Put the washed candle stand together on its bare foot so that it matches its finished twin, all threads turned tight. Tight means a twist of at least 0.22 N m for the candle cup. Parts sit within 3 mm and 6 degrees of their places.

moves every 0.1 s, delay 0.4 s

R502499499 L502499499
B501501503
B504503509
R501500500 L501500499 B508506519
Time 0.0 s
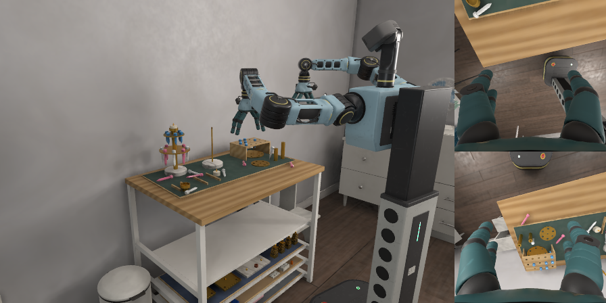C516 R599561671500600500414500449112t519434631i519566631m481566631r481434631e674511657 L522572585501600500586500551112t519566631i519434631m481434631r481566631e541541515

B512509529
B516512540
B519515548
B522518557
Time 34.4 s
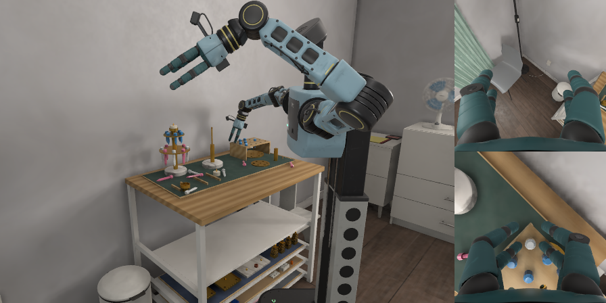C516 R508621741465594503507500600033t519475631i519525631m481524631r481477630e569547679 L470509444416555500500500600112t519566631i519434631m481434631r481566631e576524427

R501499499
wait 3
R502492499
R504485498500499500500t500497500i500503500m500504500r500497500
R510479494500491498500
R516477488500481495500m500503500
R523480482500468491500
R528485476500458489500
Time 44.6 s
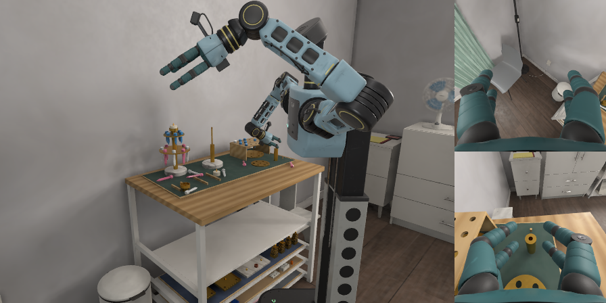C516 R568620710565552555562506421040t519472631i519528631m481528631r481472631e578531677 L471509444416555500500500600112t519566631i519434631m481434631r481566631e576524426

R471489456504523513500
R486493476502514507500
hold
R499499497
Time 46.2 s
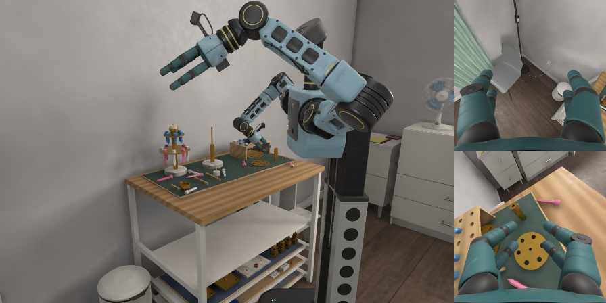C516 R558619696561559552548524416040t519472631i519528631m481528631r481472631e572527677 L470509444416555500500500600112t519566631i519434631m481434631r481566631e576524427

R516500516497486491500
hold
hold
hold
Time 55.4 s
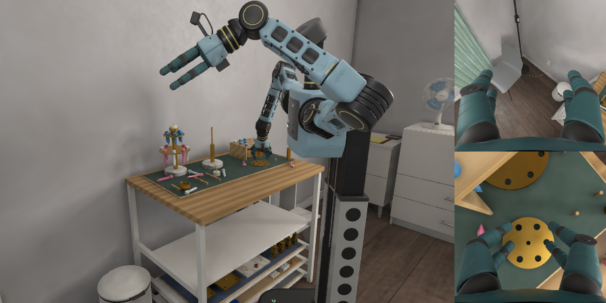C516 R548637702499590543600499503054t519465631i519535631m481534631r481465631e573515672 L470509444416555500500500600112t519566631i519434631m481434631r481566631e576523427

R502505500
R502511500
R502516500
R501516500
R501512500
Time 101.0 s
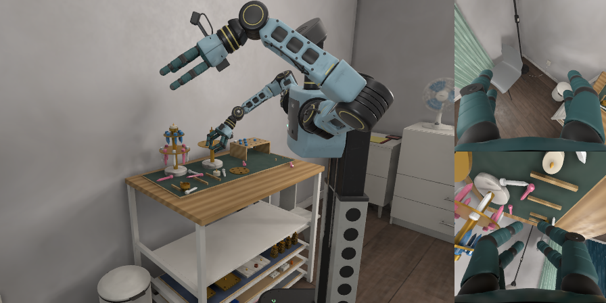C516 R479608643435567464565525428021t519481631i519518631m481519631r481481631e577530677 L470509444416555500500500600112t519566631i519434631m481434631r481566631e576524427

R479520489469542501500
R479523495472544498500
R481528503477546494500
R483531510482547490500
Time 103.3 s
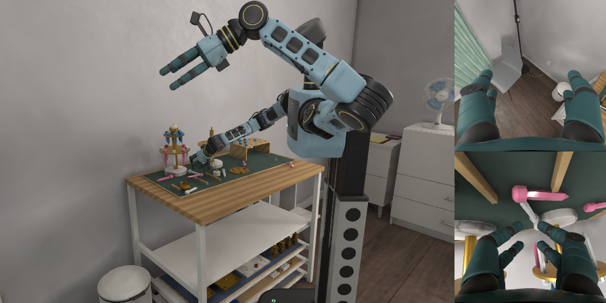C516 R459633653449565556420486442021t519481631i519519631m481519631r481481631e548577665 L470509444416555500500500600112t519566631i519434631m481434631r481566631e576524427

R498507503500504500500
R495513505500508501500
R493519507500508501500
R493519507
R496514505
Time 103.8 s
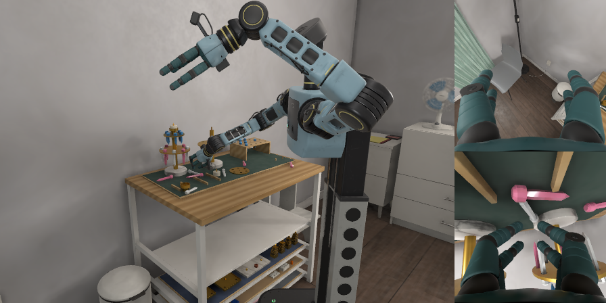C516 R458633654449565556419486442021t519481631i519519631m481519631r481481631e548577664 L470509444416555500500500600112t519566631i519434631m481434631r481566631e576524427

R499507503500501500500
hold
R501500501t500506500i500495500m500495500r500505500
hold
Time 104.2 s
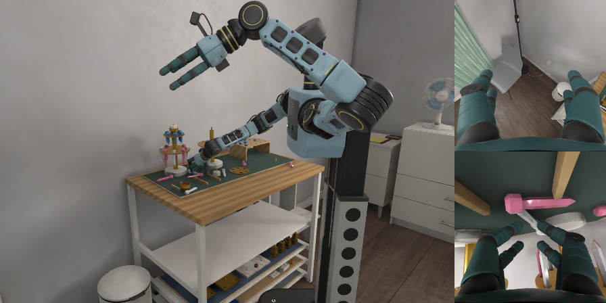C516 R456639656453565559416486448021t519481631i519519631m481519631r481481631e545581661 L470509444416555500500500600112t519566631i519434631m481434631r481566631e576524427

Rt500506500i500495500m500495500r500505500
Rt500505500i500495500m500495500r500505500
Ri500495500m500495500r500505500
Rt500503499i500496499m500495499r500504499
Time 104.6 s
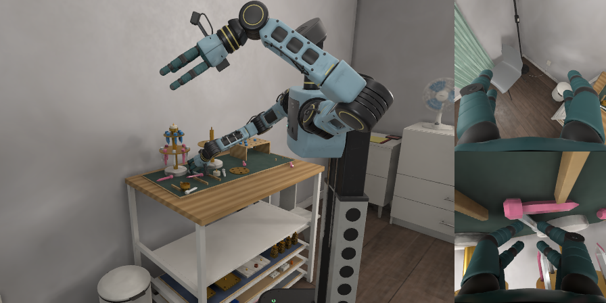C516 R456640656453565560415486449013t519486631i519515631m481516631r481485631e545581660 L470509444416555500500500600112t519566631i519434631m481434631r481566631e576524427

Rt500507497i500490496m500490496r500510496
Rt500505498i500493497m500494497r500506497
Rt500503499i500496498m500497499r500503499
Ri500498499
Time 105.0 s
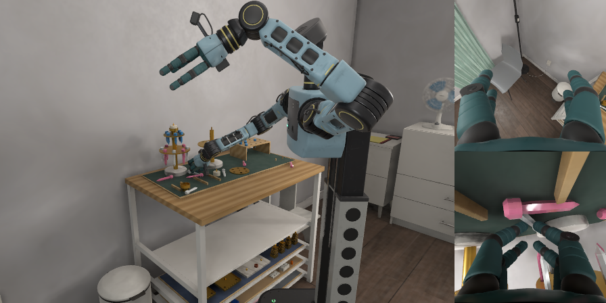C516 R456640656453565560415486449006t519490631i519511631m481511631r481489631e545581660 L470509444416555500500500600112t519566631i519434631m481434631r481566631e576524427

hold
hold
R502500502500496500500
R503499504500490500500
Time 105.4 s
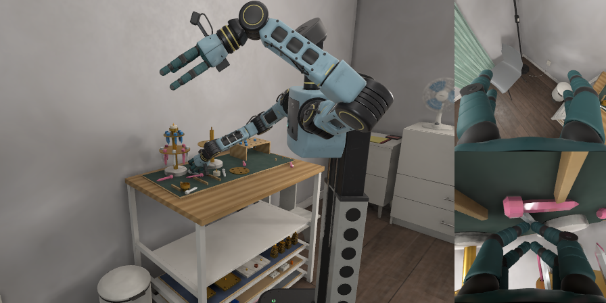C516 R456640656453565560415486449000t518492630i519509630m481507630r481493629e545581660 L470509444416555500500500600112t519566631i519434631m481434631r481566631e576524427

R507499508500481500500
R512499511500473500500
R517500512500472500500i500497500
R522500511500474500500t500501500
R525500509500481500500i500498500
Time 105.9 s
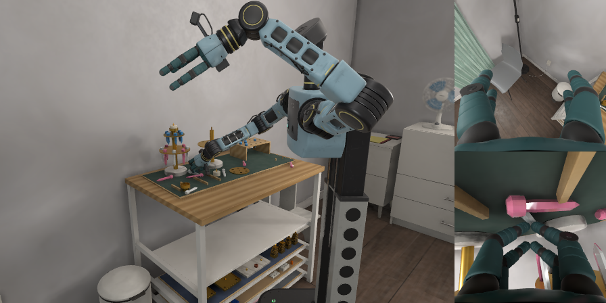C516 R456640656448565556420486442000t518493630i519509630m481507630r481493629e547579663 L470509444416555500500500600112t519566631i519434631m481434631r481566631e576524427

R526500507500487500500t500497501i500502501m500502501r500498501
R524500505i500503501
R517500503m500502501
Ri500501501r500499501
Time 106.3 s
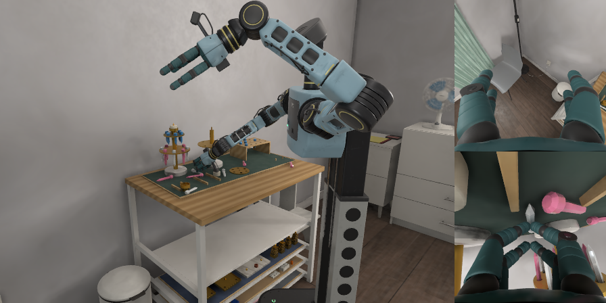C516 R463640660434565539440486421000t518493630i519508630m481507630r481493630e557570672 L471509444416555500500500600112t519566631i519434631m481434631r481566631e576524427

hold
R502501500i500498500
hold
R501500500i500496499
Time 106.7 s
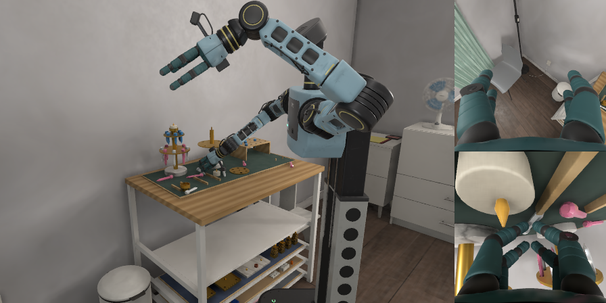C516 R467639661433565536444486419005t518490631i519512632m481509631r481491630e561565674 L470509444416555500500500600112t519566631i519434631m481434631r481566631e576524427

hold
Ri500496498
Ri500495498
hold
hold
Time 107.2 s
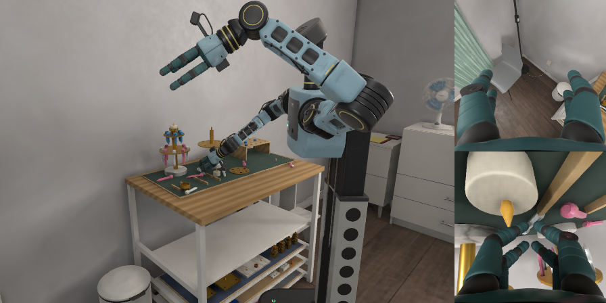C516 R468639661433565536444486419006t518490631i519512632m481509631r481491631e561565674 L470509444416555500500500600112t519566631i519434631m481434631r481566631e576524427

hold
Rt500489500i500510499m500512500r500489500
Ri500513499
Ri500514499m500510500
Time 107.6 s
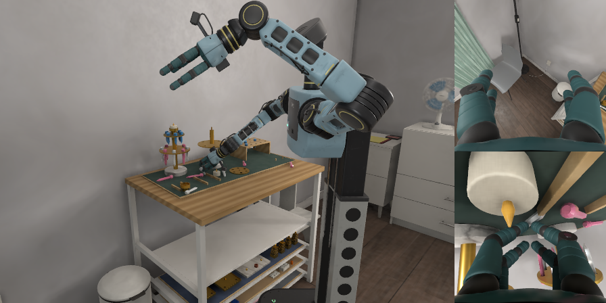C516 R468639661433565536443486419003t518490631i519509631m481509631r481491631e561565674 L470509444416555500500500600112t519566631i519434631m481434631r481566631e576524427

Ri500508500
Ri500502501
hold
hold
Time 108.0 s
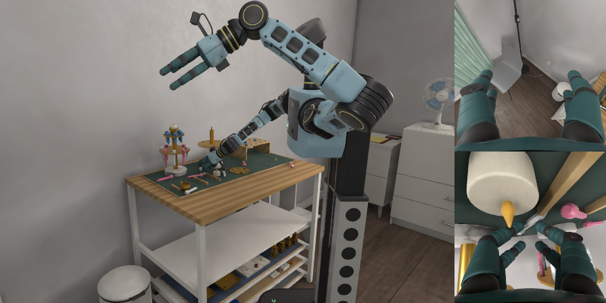C516 R468640661433565536443486419022t519480631i519519630m481519631r481481631e561565674 L470509444416555500500500600112t519566631i519434631m481434631r481566631e576524427

hold
R503494499
R505488498t500498500i500501500m500502500r500498500
R505485499500504499500
R501485500500510497500
R495489505499520494500i500501500
R489493509498530490500
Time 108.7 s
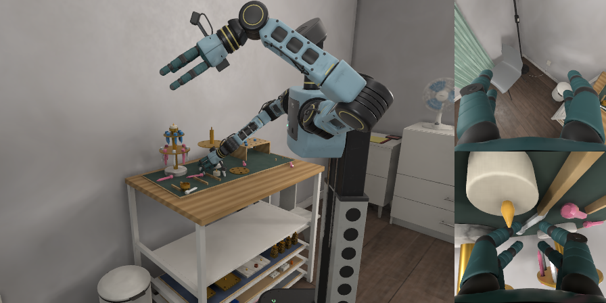C516 R468638660433565536443486419026t519479631i519521631m481521631r481479631e562564675 L470509444416555500500500600112t519566631i519434631m481434631r481566631e576524427

R487497512496537487500
R487500512495538485500
R491502509495533487500
R495502506496524490500
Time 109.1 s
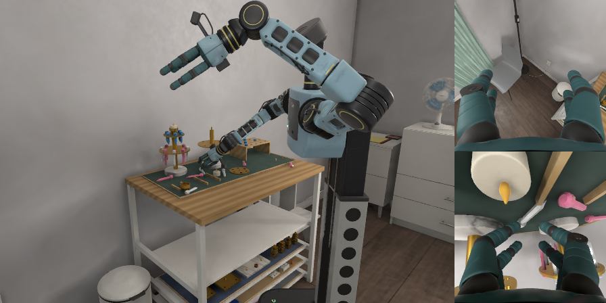C516 R468635661440567543434488426029t519478631i519522631m481522631r481478631e559566673 L471509444416555500500500600112t519566631i519434631m481434631r481566631e576524427

R499502504498515494500
R500501502
hold
hold
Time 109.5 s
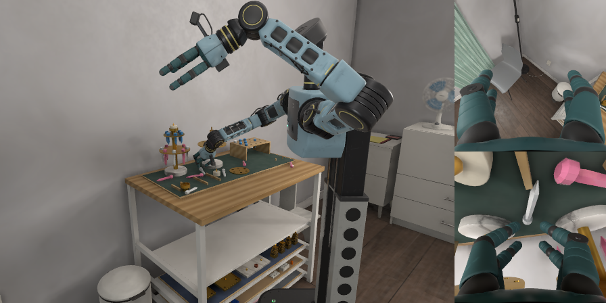C516 R464635665469576557410496457029t519477631i519523631m481523631r481478631e547575666 L470509444416555500500500600112t519566631i519434631m481434631r481566631e576524427

hold
R499503504
R498506508
R496510513500500499500
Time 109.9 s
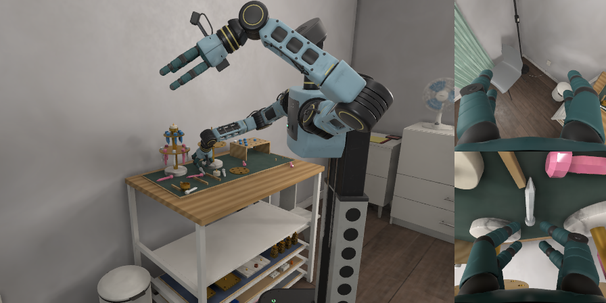C516 R464636666478578558406499465029t519477631i519523631m481523631r481478631e545576664 L470509444416555500500500600112t519566631i519434631m481434631r481566631e576524427

R495513516
R495513516
R496511514500499500500
R498507509
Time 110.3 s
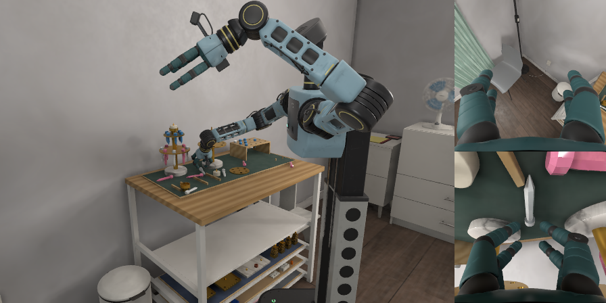C516 R464637668478578559406500465029t519477631i519523631m481523631r481478631e545576663 L470509444416555500500500600112t519566631i519434631m481434631r481566631e576524427

hold
hold
Rt500505500i500495500m500495500r500505500
hold
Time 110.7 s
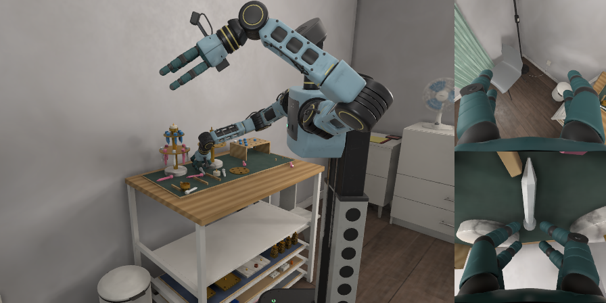C516 R462641672479578559406501465029t519477631i519523631m481523631r481478631e544577662 L470509444416555500500500600112t519566631i519434631m481434631r481566631e576524427

Rt500505500i500495500r500505500
Rt500505500i500495500m500495500r500505500
Rt500502499i500497499m500497499r500503499
Rt500509497i500486495m500486495r500514495
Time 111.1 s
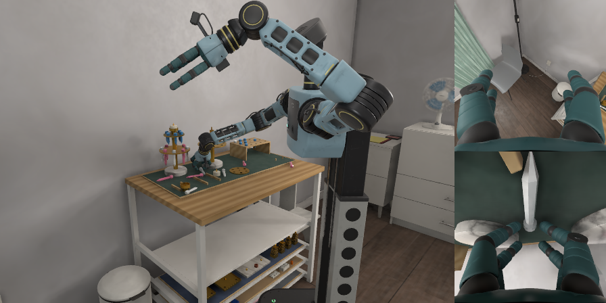C516 R462641673478578558406500465023t519481631i519520631m481520631r481481631e544577662 L470509444416555500500500600112t519566631i519434631m481434631r481566631e576524427

Rt500515493i500476489m500477489r500523489
Rt500517493i500474487m500477488r500524488
Ri500476488m500485492r500515492
Rt500514494i500478489m500488494r500512494
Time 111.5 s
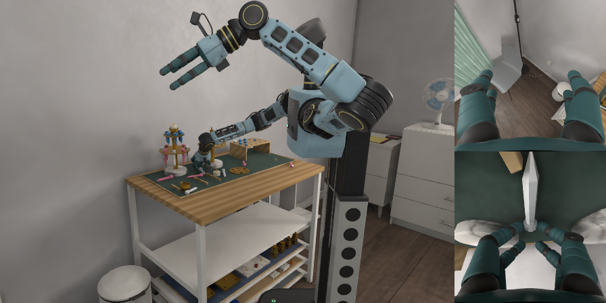C516 R462641673478578558406500465016t519484630i519516631m481514630r481486630e544577662 L470509444416555500500500600112t519566631i519434631m481434631r481566631e576524427

Rt500513495i500479491m500490496r500510495
Rt500512496i500481492m500491497r500509496
Rt500511496m500492496r500508496
R501498500i500483493m500493497r500507497
R501493500t500510496i500484493m500495497r500506497
R502485497501500501500t500509497i500485494m500496498r500505498
R508474486507500506500i500486495r500504498
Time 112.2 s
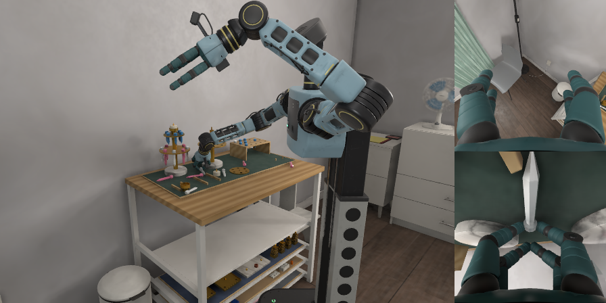C516 R462641673478578558406500465014t519485630i519515631m481506628r481494627e544577662 L470509444416555500500500600112t519566631i519434631m481434631r481566631e576524427

R516466473515499512500t500508497m500496498
R522458463525497520500i500487495
R524451462532494526500m500497499r500503499
R522444472536490531500
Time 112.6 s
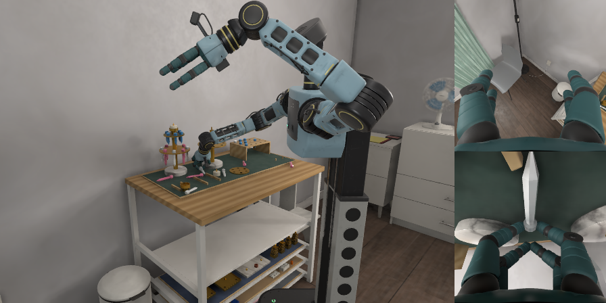C516 R462638672477577560407500465014t518485630i519515631m481506628r481494628e545576663 L470509444416555500500500600112t519566631i519434631m481434631r481566631e576524427

R519439485537487533500t500508498e513492510
R519437498538486533500
R522437506539485533500
R525439512540485532500t500507497i500488496m500498499r500502499
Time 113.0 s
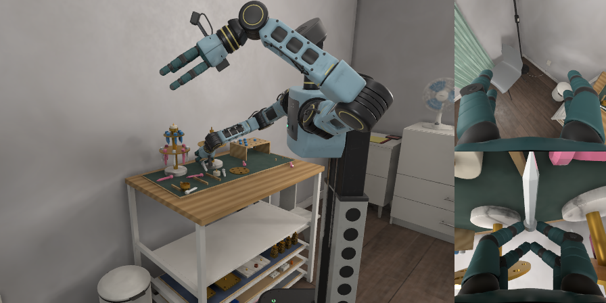C516 R467626663462555574409491460014t519485630i519516631m481507628r481494628e549576666 L470509444416555500500500600112t519566631i519434631m481434631r481566631e576524427

R528442516540485531500t500506498i500490497m500499500r500501500
R530452522541484528500t500505498i500491497m500501500r500499500
R530464526540484525500i500491497
R526480526534486518500m500501500
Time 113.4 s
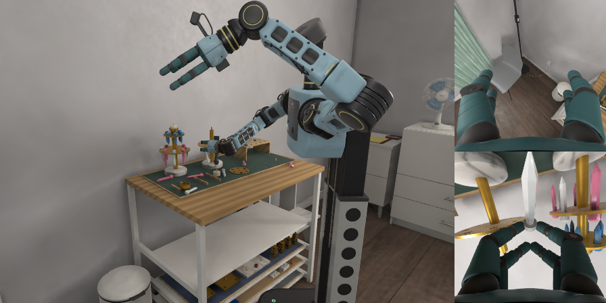C516 R473603662438499578423482439014t518485631i519516631m481507628r481494628e555571670 L470509444416555500500500600112t519566631i519434631m481434631r481566631e576524427

R520492522526489512500
R513498515516493507500t500506498i500490496m500499499r500502499
R507500508i500489496m500498499
hold
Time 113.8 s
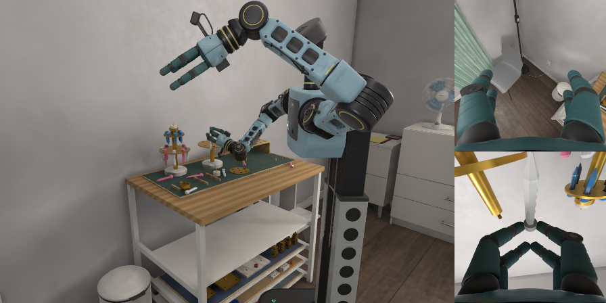C516 R481589668433457561437490423015t518485631i519516631m481508628r481492628e562564675 L470509444416555501500500600112t519566631i519434631m481434631r481566631e576524427

Rt500507498m500498500r500502500
Rm500498499r500503499
hold
R501500500m500499499r500501499
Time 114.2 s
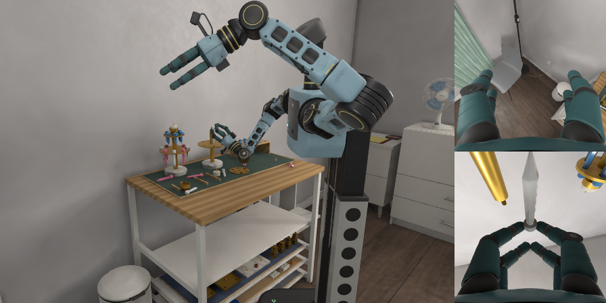C516 R485588672433442546444499417015t518485631i519516631m481508628r481493628e564563675 L470509444416555500500500600112t519566631i519434631m481434631r481566631e576524427

R501504501500501499500t500506498i500490497m500499500
R500509501t500505498i500491497m500500501r500499500
R501515501
R501519500499500498500
R501518500495500492500
R500515501490500485500m500499499r500501500
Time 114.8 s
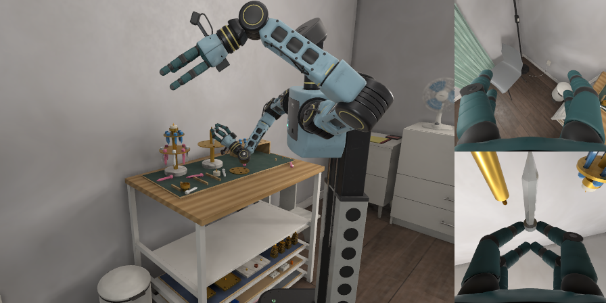C516 R485589673433442546443500417015t518485631i519516631m481508628r481493628e564564675 L470509444416555500500500600112t519566631i519434631m481434631r481566631e576524427

R498511502483500475500
R497510503477500467500
R496510503473500461500
R496511503472500459500t500506498i500490496
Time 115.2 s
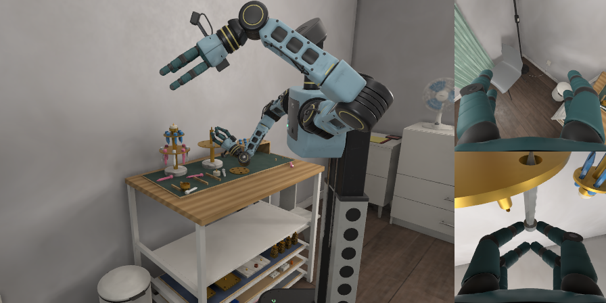C516 R485594673431445547443500418015t518485631i519516631m481508629r481492628e563565675 L470509444416555500500500600112t519566631i519434631m481434631r481566631e576524427

R496511502474499463500i500489496r500502499
R497512501478499469500
R499515500485499479500
R500517500t500505499i500492498r500501500
